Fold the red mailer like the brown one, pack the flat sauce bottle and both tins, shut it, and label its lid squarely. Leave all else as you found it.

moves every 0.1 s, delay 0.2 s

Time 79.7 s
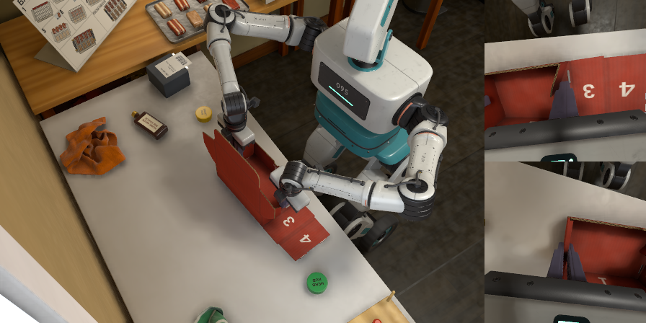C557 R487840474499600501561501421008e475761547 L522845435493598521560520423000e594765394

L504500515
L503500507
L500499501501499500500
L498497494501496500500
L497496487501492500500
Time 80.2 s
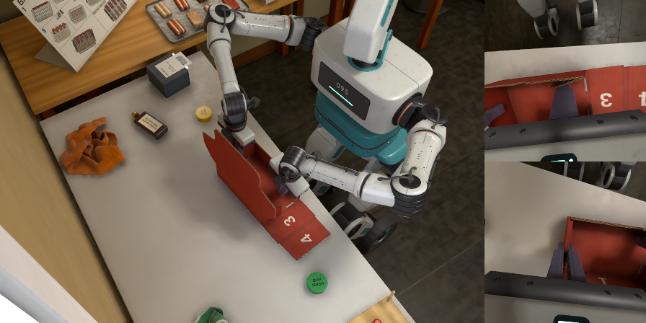C557 R487840474500600501562501421008e475761547 L523845444493598521560521423000e593765395

L498497480502489499500
L501499475503486499500e516500494
L507500474503485499500
L512499475502485499500
L517498475502485499500
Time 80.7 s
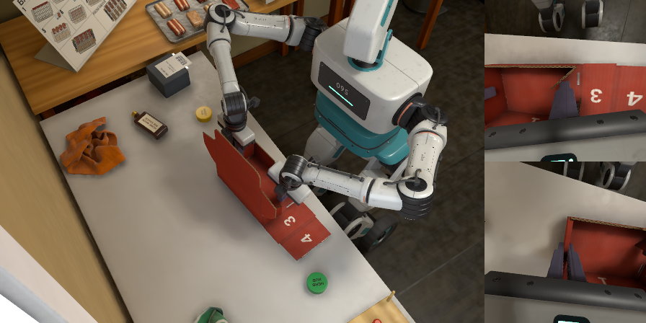C557 R487840474500600500562501422008e475761547 L523843433489597523576523439000e600765393

L519495473502484499500
L521492472503483498500
L522491473504483497500e531498497
L523493478505484496500
L523494483506484495540
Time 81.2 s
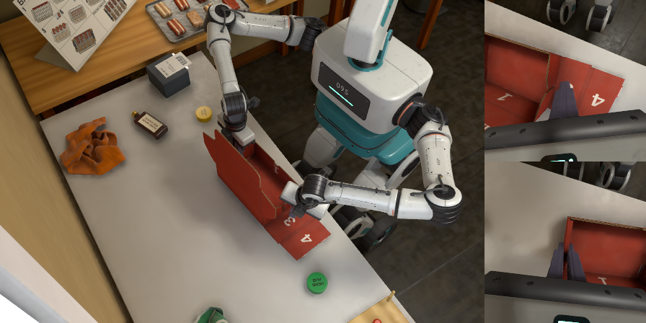C557 R487840474500600500562501421008e475761547 L532841420485596524590523464000e617766389

L523497484506484495540
L523498483505484495540
L523498482506484495540
L523499482506484494540
L523500482506484494540
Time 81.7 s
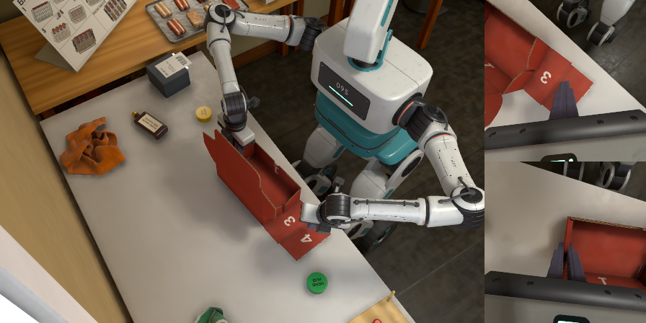C557 R487840474500600500562500421008e475761547 L546838408484594530599517499017e631769388

L522500482506484495540
R499500500498500498500 L519506485506484495540e517503503
R498500501496500497500 L514512489506485495526e511504502
R498499503494501495500 L507516494504488496500
R498499503492501493500 L502517499503491497500
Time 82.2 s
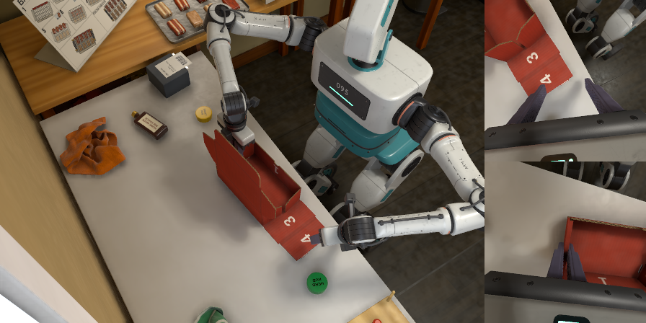C557 R487840474502600498562497422008e474762550 L557841400483592536595505530104e641772389

R498499502492500494500 L499511501
R498499502494500496500 L499503500500499499500
R499499501497500498500
L500500500
hold
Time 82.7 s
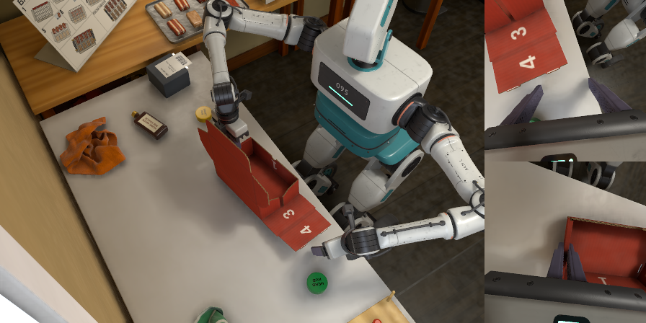C557 R486839476510599487560483422008e473766559 L557845399483591537592501538104e641773389

hold
L493500510
L487501518
R500500499501500501500 L490499513
R501500498503500502500 L496498505
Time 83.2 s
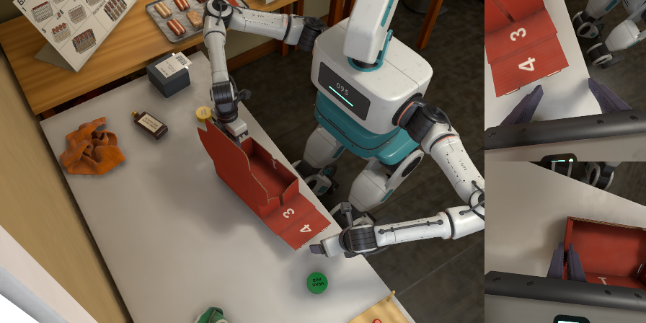C557 R486839476510599487561483422008e473766559 L554846403484591537592501538104e639773389

R503500497505500504500 L498499503501499500500
R503500497506500505500 L496499505500498500500
R502500497506500505500 L492496509499496502500
R502500497505500504500 L488492513499494503500
R502500498503500503500 L485485517498493504500
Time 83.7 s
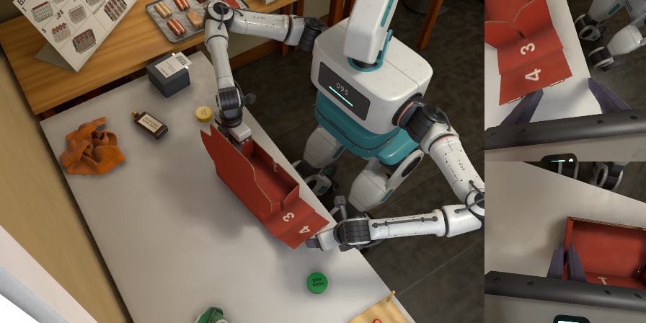C557 R486839475503600497561496421008e474763551 L552844407481591536591502542104e638772389

R501501499502499502500 L482480521498493504500e499488502
L482479523497495505500
L483482522497498505500
L485488520494498506500
L486492518491496508500
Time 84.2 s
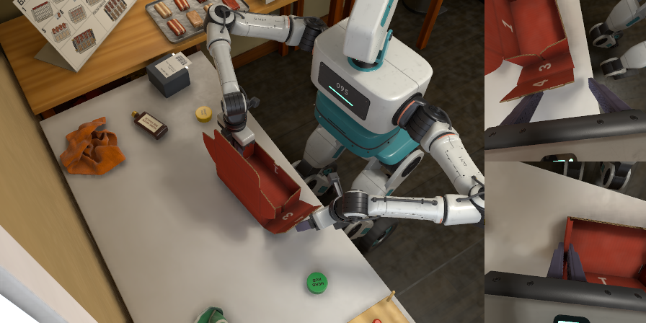C557 R487840474499600501562501421008e475762547 L543835418470591529585512551104e637767389

L485493521490495508500
L482495524490494507500
L480497526491491504500e468472505
L479499524494490501500e458469509
L481500513496491499500e463478509
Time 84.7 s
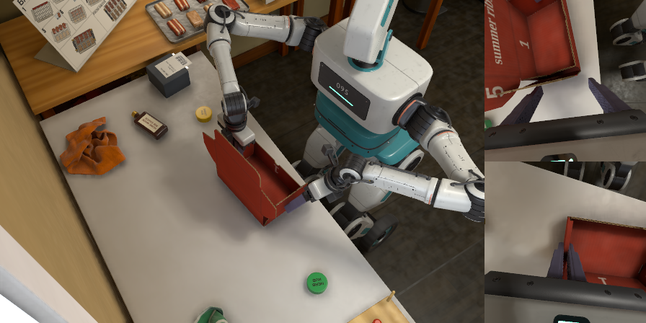C557 R487840474499600501562501421008e475762547 L534832430456590508576532557104e629758391

L483500502498494498500
L483501498498499499500
L484501498497503501500
L488500501496507501500
L493499504496510499500
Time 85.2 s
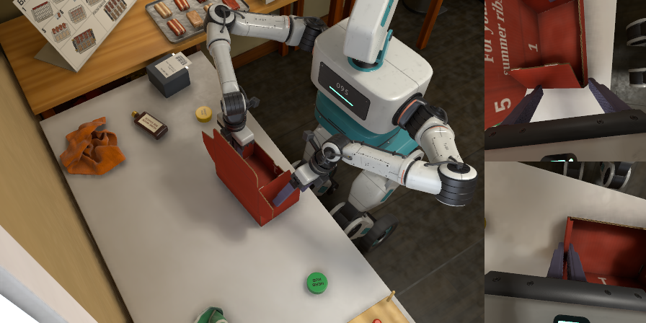C557 R486840475499600501560501420008e475762547 L525831432457590497571536561104e615751395

L495500507497513497500
L495501507497515495500
L496503506497515492500
L497504505498514491500
L498505504499513490500
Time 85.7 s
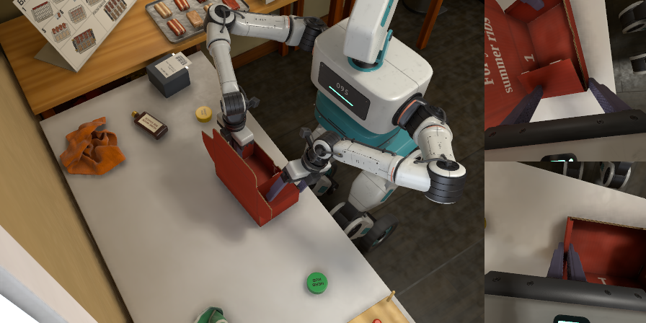C557 R486840474499600501560501420008e475762547 L522832435466594499587532538104e608750397

L499506503499512488500e478500506
L500507503501509486500
L500508503503506485500
L501510503505503485500
L502512502505501487500
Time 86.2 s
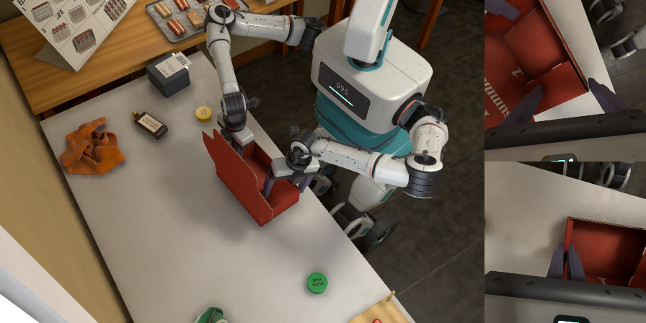C557 R487840474499600501560501420008e475762547 L522835437490599504597509524104e595751400

L504517502503500492500
L504520501
L504515500501499498500
hold
L501501499
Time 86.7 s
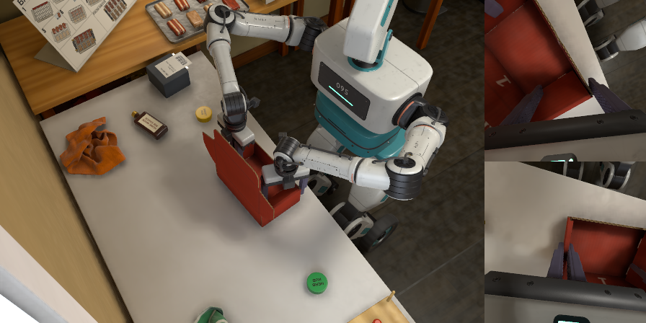C557 R487840474500600500561501421008e475762547 L523842438500600507597499524104e588756401

hold
L500501499500500500500
hold
L503501499500504500500
L508503498499512499500
L512504497498517499500e504500498
L513504497499518499500e505500497
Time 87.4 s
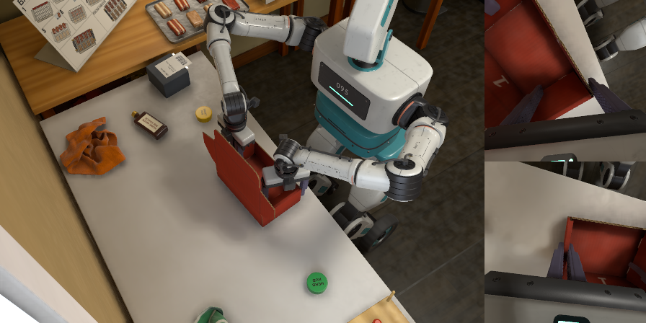C557 R487840474500600500562500421008e475762547 L524842438500600507598499519104e589756400

L510504495499518499500e504502497
L507503494498519499500
L504502492498519499500
L501502491499518499500
L500502490499518499500
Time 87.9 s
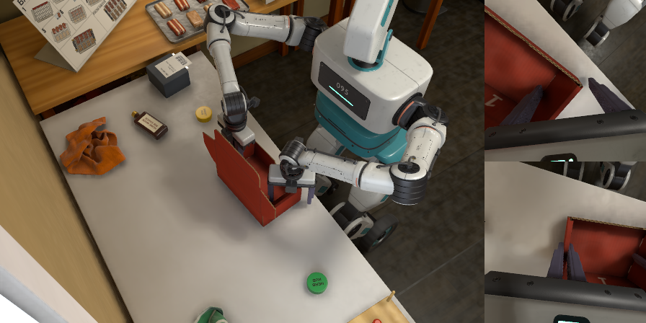C557 R487840474500600500562501422008e475762547 L529844435502600503599498483104e591757399

L499502490498519499500
L498502490498519499500
L497503490498518499500e498502500
L496503489499518500500e498501501
L495502489498518500500
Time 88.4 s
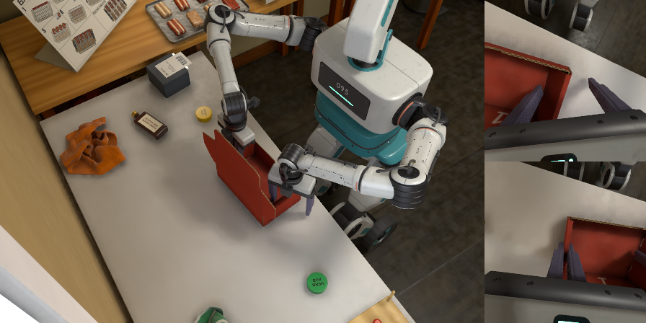C557 R487840474500600501562501422008e475762547 L528845429504600499584496446104e591760398

L494501489498518500460
L493501490498518499460
L494501493498514499460
L496501498499507500500
L497501502
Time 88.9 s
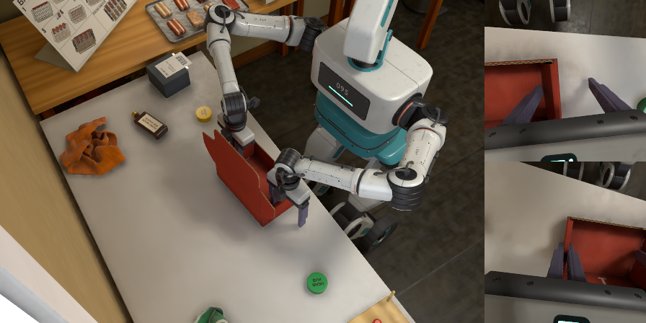C557 R487840474500600500561501421008e475762547 L525845425504600496564494423104e589761398

L496501505
L494502508
L493501509500500500460
L495500507500499500460
L497500503500499500460
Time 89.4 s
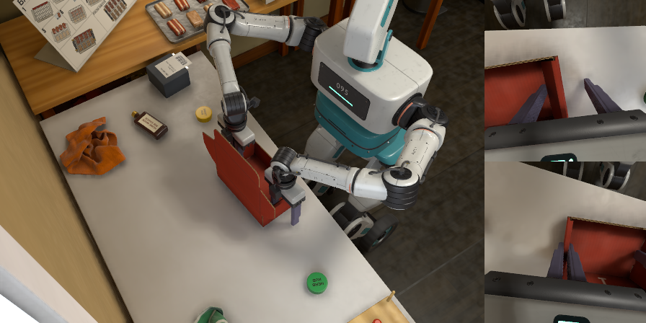C557 R487840474500600500562500421008e475762547 L523846428504600495561494421064e586762400

L499500500500500500460
L500500499500500500462
L501499499500500500461
R499500502502500501500 L502501498
hold
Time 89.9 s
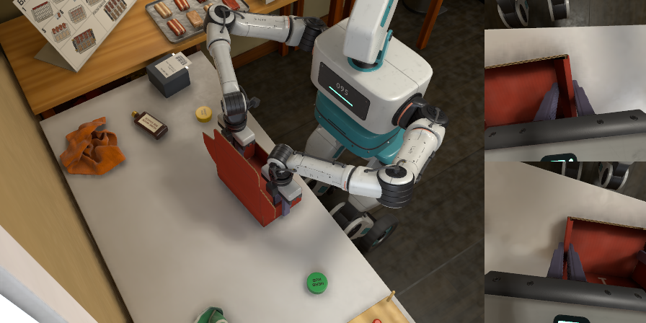C557 R487840474501600499561499421008e474762549 L522846428503600497562496421009e587762399

hold
L500501501499500499500
L500502501501500501500
L500502501502500502500
hold
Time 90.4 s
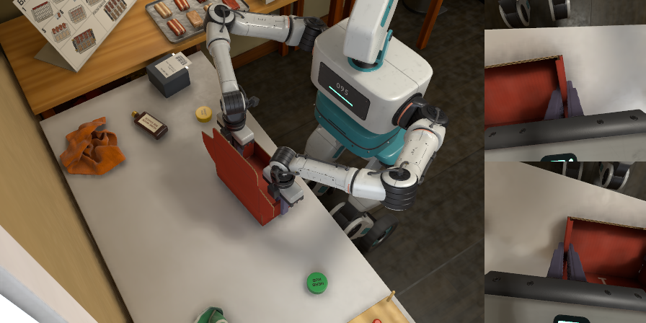C557 R487840474500600500561500421008e475762548 L522846428502600498562498421008e588763398

hold
hold
L502500498500500501508
L504501495
L505502492
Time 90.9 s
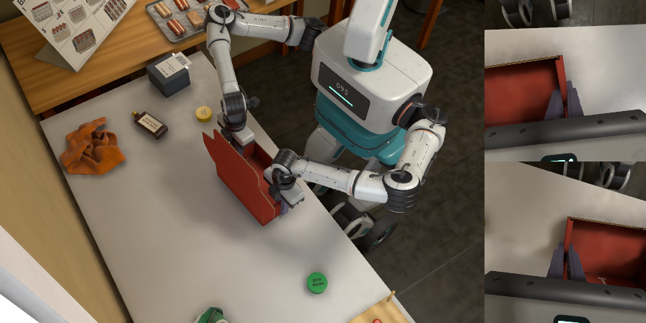C557 R487840474500600501561501421008e475762547 L522847428501600500562499421008e589764398

L506504492e507499497
L506506492e506499497
L505509493499500500508
L505510493
L505511493499500500510
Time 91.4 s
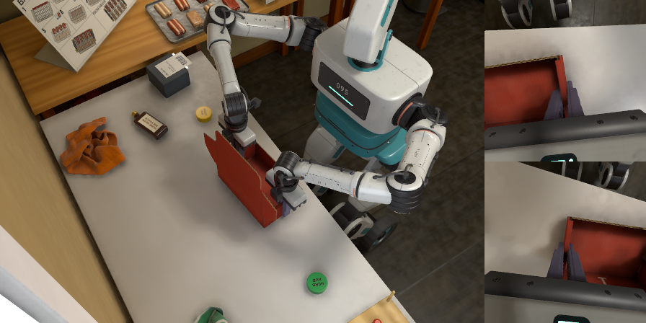C557 R488839473500600500561500421008e475761546 L523847427500600501561501421009e590763397

hold
L502507497
L502505497
L501503498
L500501500
L498499501
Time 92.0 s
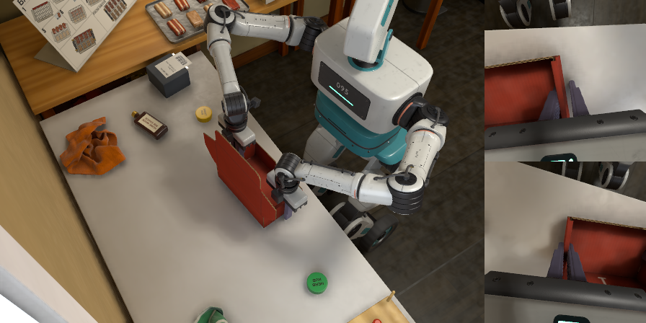C557 R488840473500600500561500421008e475762547 L524848426500600500561500421019e590764397

L497497503
L497496504500500500500
L498497503
hold
hold
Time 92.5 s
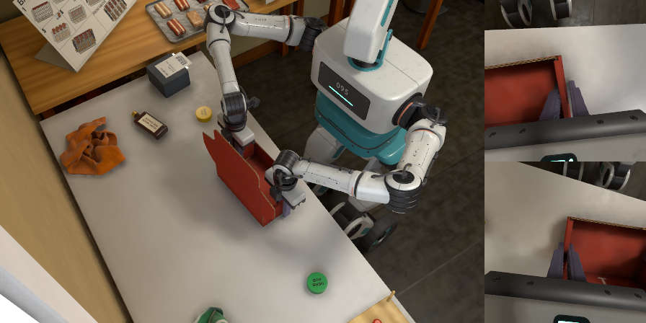C557 R487840474500600501561501421008e475762547 L522847428500600500561500421019e589763398

L500500500500500500511
hold
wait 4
L500499500500499500500
L500491500499496499500
L500480501499491499500
